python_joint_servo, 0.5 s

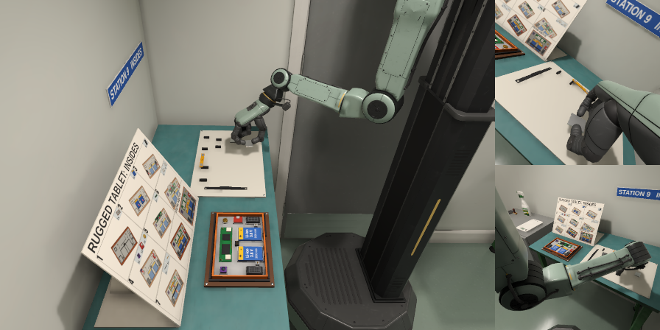R joints 37 -4 97 32 -71 -48, 477 -147 47, -1 11 -99, 99 16 1, 10, tips 22 35 129, 24 75 131, 8 54 76, -14 51 67. Torso joints 792. Camera 526 906 761, -4 -79 -61, -100 3 3
arm.servo_j([0.643, -0.071, 1.693, 0.551, -1.244, -0.844])
arm.gripper.move(0.010)
arm.move_thumb(0.022, 0.035, 0.129)
arm.move_index(0.024, 0.075, 0.131)
arm.move_middle(0.008, 0.054, 0.076)
arm.move_ring(-0.014, 0.051, 0.067)
torso.move(0.792)

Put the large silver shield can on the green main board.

arm.servo_j([0.308, -0.177, 1.804, 0.389, -1.065, -0.466])
arm.gripper.move(0.000)
arm.move_thumb(0.023, 0.044, 0.125)
arm.move_index(0.025, 0.066, 0.126)
